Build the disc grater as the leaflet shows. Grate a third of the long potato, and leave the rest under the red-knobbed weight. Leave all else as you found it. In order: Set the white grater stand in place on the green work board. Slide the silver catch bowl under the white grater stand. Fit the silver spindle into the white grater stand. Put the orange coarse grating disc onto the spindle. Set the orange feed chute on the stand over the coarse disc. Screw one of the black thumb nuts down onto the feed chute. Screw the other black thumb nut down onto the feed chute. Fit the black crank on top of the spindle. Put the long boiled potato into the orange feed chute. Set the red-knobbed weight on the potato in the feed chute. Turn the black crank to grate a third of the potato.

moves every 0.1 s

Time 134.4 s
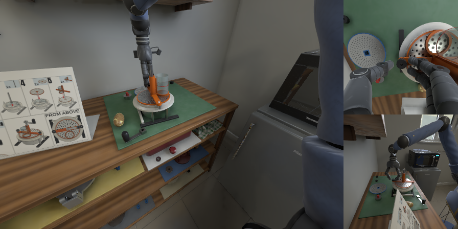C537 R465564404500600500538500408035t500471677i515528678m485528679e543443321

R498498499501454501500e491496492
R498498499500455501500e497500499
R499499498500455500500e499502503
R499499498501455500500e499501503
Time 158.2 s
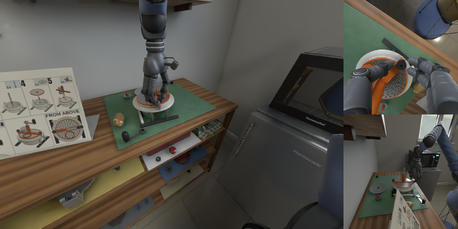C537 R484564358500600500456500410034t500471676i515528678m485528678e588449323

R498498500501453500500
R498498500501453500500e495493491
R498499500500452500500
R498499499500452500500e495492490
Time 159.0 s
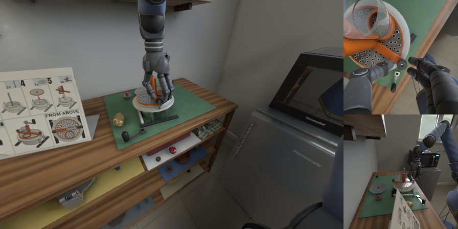C537 R483564358500600500585500448034t500471676i515528678m485528678e582442314

R498498498500452500500e494492489
R498499498500452500500
R498499498501452500500
R499500498501452500500e493493488
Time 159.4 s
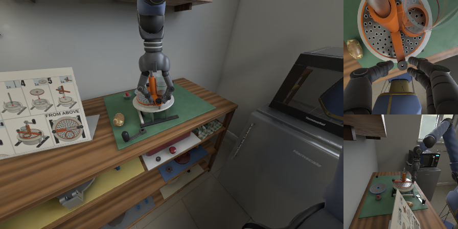C537 R483564358500600500598500520034t500471676i515528678m485528678e579438309

R499500497500452500500
R499500496500453500500e493493489
R500500497501453500500e492492488
R500500498501454500500t500502500i500498500m500498500
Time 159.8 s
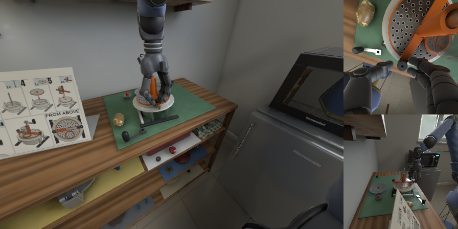C537 R483565357500600500560500580034t500471676i515528678m485528678e575434303

R500500498500461500500t500504499i500497499m500497499e505505508
R500500499500470500500t500502500i500498500m500498500e515515523
R500500500500484500500t500505499i500496499m500496499e512512519
Rt500499501i500501501m500501501
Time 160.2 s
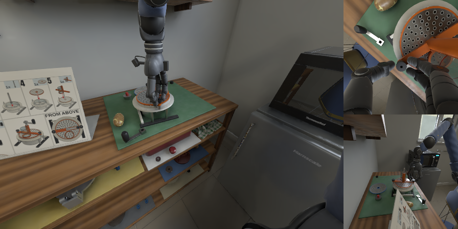C537 R483565357500600500527500596029t500474676i515525678m485525677e579437307

Rt500504499i500497499m500497499
Rt500502501i500498501m500498501
R500499499500500500500t500504500i500490500m500490500
Rt500503501
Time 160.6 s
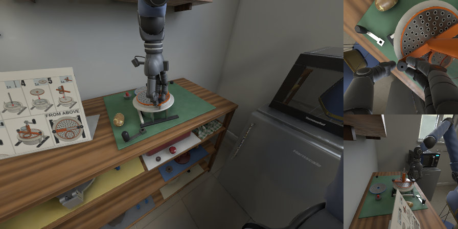C537 R483565357500600500527500596020t500477676i515520678m485521678e579437308

Rt500504500i500495500m500501500
Rt500505500i500497500m500502499
Rt500504498i500497499m500495498
Rt500511495i500491496m500486496
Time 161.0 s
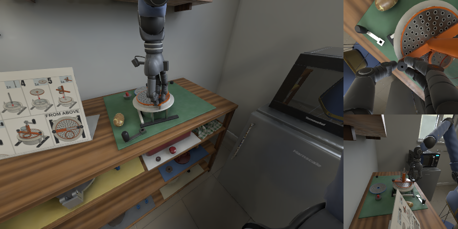C537 R483565357500600500527500596016t500480676i515517678m485521678e579437308

Rt500514494i500487495m500482495
Rt500514494m500485495
hold
Ri500490496
hold
Rt500516493i500488495m500484494
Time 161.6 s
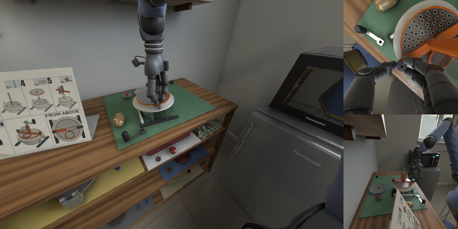C537 R483565357500600500527500596014t500481676i515515677m485519678e579437308

R499499498500502500500t500519491i500485494m500482493e502504506
R498499498500511500500t500520491m500481493e512515522
R498498499500523500500e519526536
R499498500500536500500i500484493
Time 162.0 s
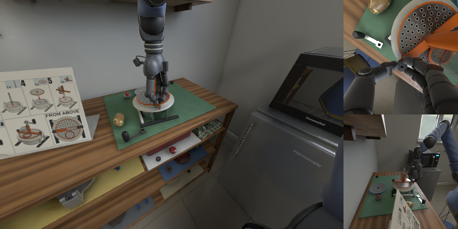C537 R483565357500600500544500590013t500481675i515515677m485519678e583443316

R499498499499544500500
R498498499499547500500
R499499499500547500500
R499498499500547500500e505509511
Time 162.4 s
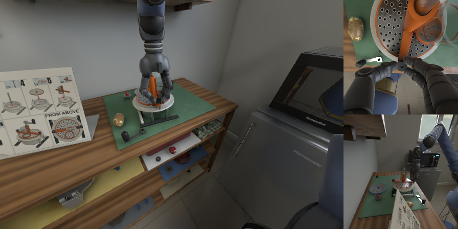C537 R483565358500600500591500541013t500481676i515515677m485519678e586448322

R499498499500548500500
R499499499500548500500e505509510
R500498499499547501500
R500498498499547501500e506510510
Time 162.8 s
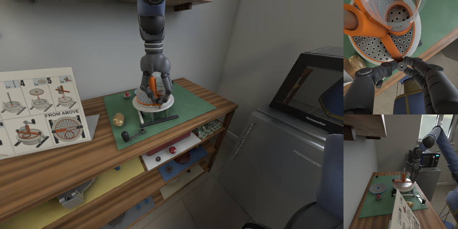C537 R483565358500600500595500469013t500481676i515515677m485519678e588452326

R500498498500547500500
R499498498500547500500
R499498498500548500500e504510510
R499498498500547500500
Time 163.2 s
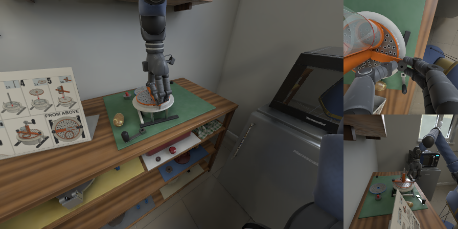C537 R483565358500600500550500414013t500481676i515515677m485518678e589455330

R499498498500545500500e502503503
R499498498499544500500e502500500
R499498498500545500500
R499498498500546500500e504508507
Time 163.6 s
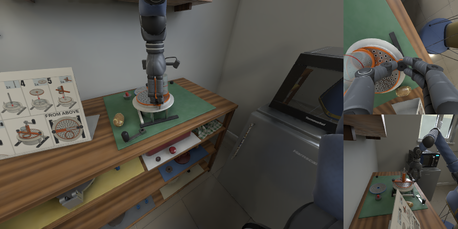C537 R484565358500600500483500401013t500481676i515514677m485518678e590457332

R499498498500547500500
R499498498500547500500e504509508
R499498498500547500500
R499498498499548500500e503508508
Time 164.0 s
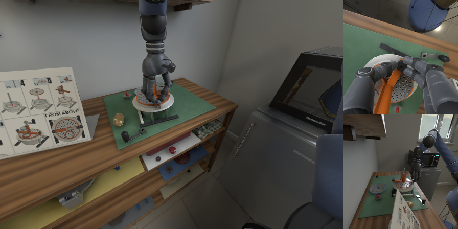C537 R484565358500600500422500437013t500481676i515514677m485518678e591460335

R499498498499548500500
R499498498500547500500e503508507
R498498498500547500500
R498498498500547500500e502507506
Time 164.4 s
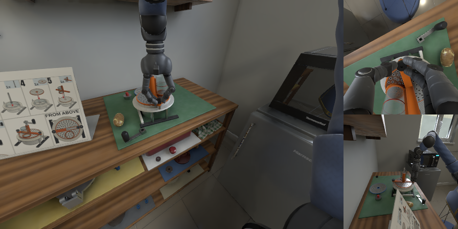C537 R484565357500600500400500506013t500481676i515514677m485518678e592463338

R498498498500547500500t500521491i500486495
R498498498500547500500e502507507
R498498499499543500500e501498498
R498498498499535500500e498485486
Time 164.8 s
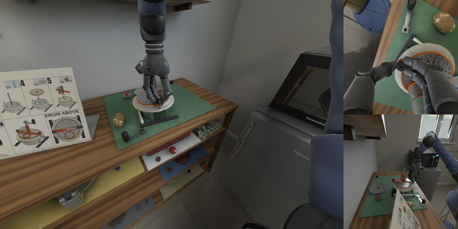C537 R483565357500600500423500563013t500481676i515514677m485518678e591464339

R499498498500523500500t500511496i500493497m500491497e499487487
Rt500499500i500500499m500499500
R500498499500502500500t500498500i500501500m500501500
Rt500497500i500502500m500502500
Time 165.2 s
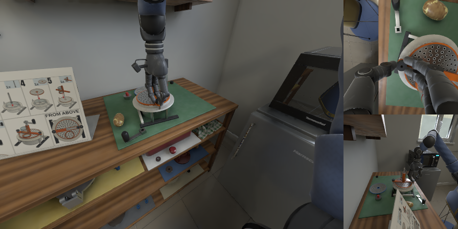C537 R483565357500600500443500582016t500480676i515516678m485520679e591461335

Rt500497500i500503500m500503500
hold
Rt500499500
Rt500501500
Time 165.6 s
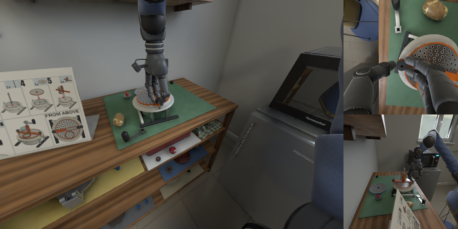C537 R484565357500600500443500582022t500476676i515519678m485523679e591461335

R499499499500493500500t500496500i500508500m500505499
R499498499500482500500t500495500
R500498499501471500500i500507500e501496495
R500498499501461500500t500497500i500504500
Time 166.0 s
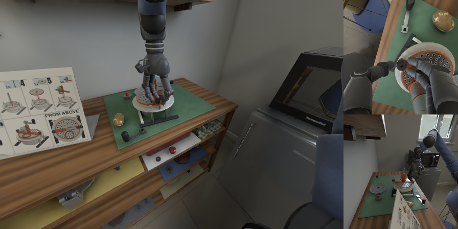C537 R484565357500600500419500559032t500472676i515527678m485527678e591459334

R500497499500456500500e500494493
R500498500500455500500
R500498500501454500500e499493492
R500498500501454500500
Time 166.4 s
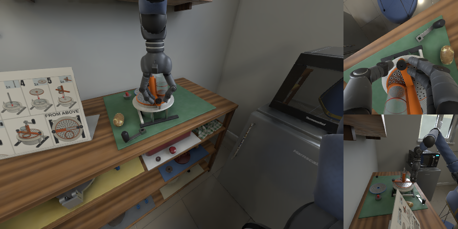C537 R484564357500600500400500493034t500471676i515528678m485528678e590456331

R499497499501454500500e499493493
R499498500500454500500
R499498500500453500500e497493492
R499499500501452500500
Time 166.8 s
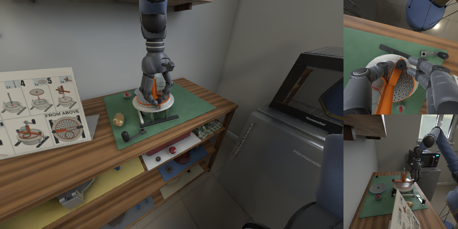C537 R484564358500600499430499428034t500471676i515528678m485528678e589453327

R499499500501452500500e497493492
R499499500501452500500
R498498500501452500500e496493492
R498499500501453500500
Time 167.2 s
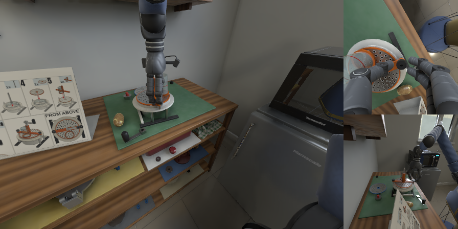C537 R484564358500600500497500400034t500471676i515528678m485528678e587449323

R498499499501453500500e495492491
R498499499501452500500
R498498499501452500500e495492491
R498499499500452500500
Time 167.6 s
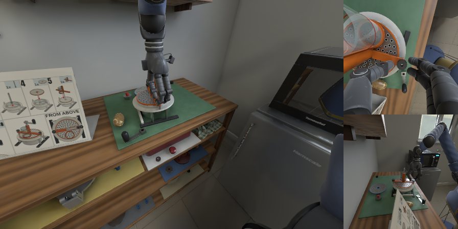C537 R483564359500600500565500424034t500471676i515528678m485528678e585445319

R498499498500452500500e494493490
R499499498501453500500
R498498498501453500500
R498499498501452500500e493492490
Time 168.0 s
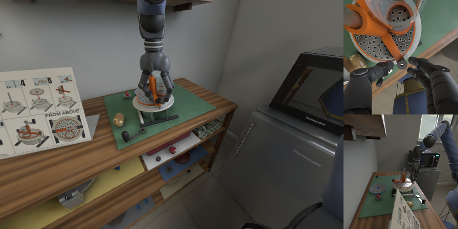C537 R483564358500600500599500488034t500471676i515528678m485528678e582442314

R499500498501452500500
R499499497500452500500e494492489
R499500498500452500500
R499500498501453500500
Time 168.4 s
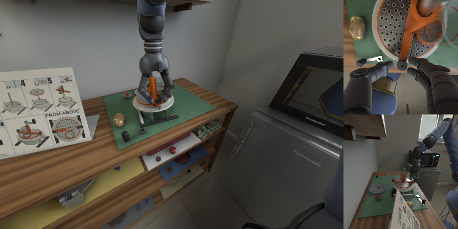C537 R483564358500600500586500550034t500471676i515528678m485528678e579438309

R500500497501453500500e493493489
R500500497500453500500t500502500i500498500m500498500
R499500497500460500500t500504499i500497499e503504505
R500500499500469500500t500502500i500498500e514515522
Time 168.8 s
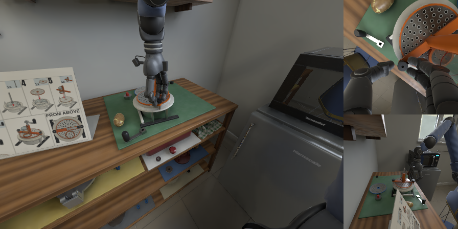C537 R483565357500600500530500596030t500473676i515526677m485526678e578436306

R501500500500482500500t500505499i500497499m500497499e512513520
Rt500499501i500500501m500500501
Rt500503500i500498500m500497500
Rt500501501i500499501m500498501
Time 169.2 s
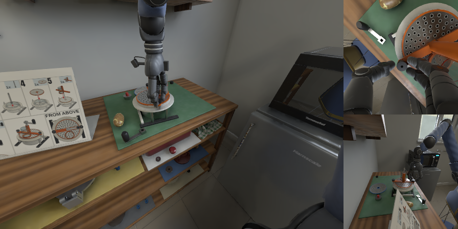C537 R483565357500600500520500598027t500475676i515525678m485524678e581439311

Rt500506500i500490500m500490500
Rt500504500m500495500
Rt500505500i500495500m500500499
Rt500501500m500498499
Rt500508497i500496498m500492497
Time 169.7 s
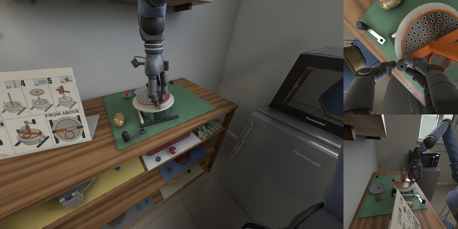C537 R483565357500600500520500598018t500479677i515518678m485522678e580439311

Rt500514494i500490496m500485496
Rt500513495m500486496
Rt500514494i500491496m500485495
hold
Rt500515494i500491497
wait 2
R499499499500512500500e511516521
R499499499500525500500e519529538
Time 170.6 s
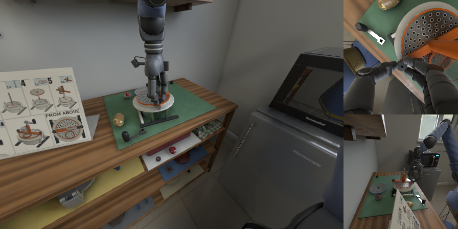C537 R483565357500600500527500596014t500482676i515515677m485521678e582442314

R499498500500536500500i500490496m500483494
R499499500499544500500t500518492i500488495m500481493
R499498499500548500500t500521491i500487495m500480493
R499498500500548500500
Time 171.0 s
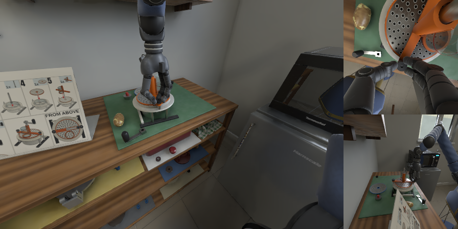C537 R483565358500600500579500562013t500481676i515514677m485520678e587449324

R499499500499548500500e504510511
R500499500499548500500m500480492
R500498499500548500500
R500498499500548500500e504509510
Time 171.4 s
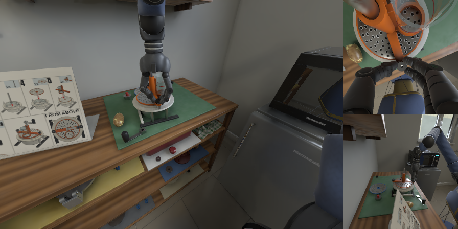C537 R483565358500600500600500501013t500481676i515514677m485520678e588453328

R500499499500548500500
R500498498500548500500e504509509
R500498498500547500500e503504504
R500499498500545500500e502501501
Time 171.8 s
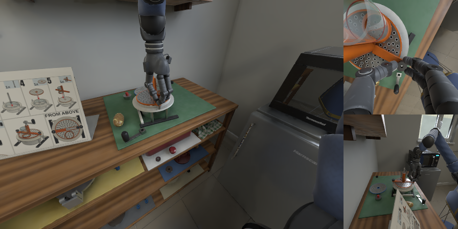C537 R483565358500600500568500427013t500481676i515514677m485520678e589456331

R500498498499545500500
R500498498499546500500e504508507
R500498498500547500500
R499498498500547500500e504508507
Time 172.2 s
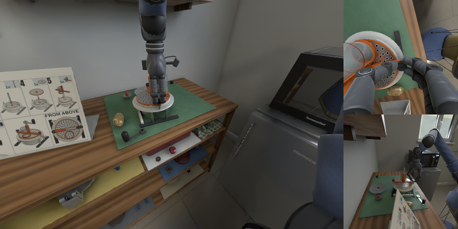C537 R484565358500600500504500400013t500481676i515514677m485520678e590458333

R499498498500546500500
R499498498500546500500e503508507
R499498498500546500500
R499498498499545500500e503508507
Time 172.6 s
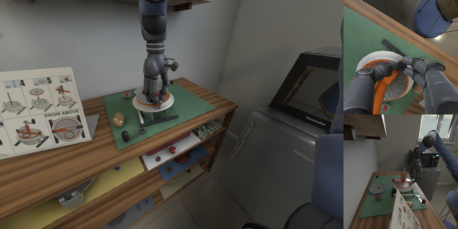C537 R484565358500600500438500422013t500481676i515514677m485520678e592461336

R499498498499545500500
R498498498500546500500e502507507
R498498498500546500500t500521490i500489495
R498498498500546500500e502507506
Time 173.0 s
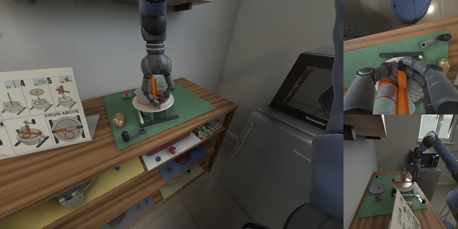C537 R484565357500600500402500480013t500481676i515514677m485520678e592465339

R498498498500546500500
R498498498500546500500e502507506
R498498499499546500500
R498498499499545500500e501505505
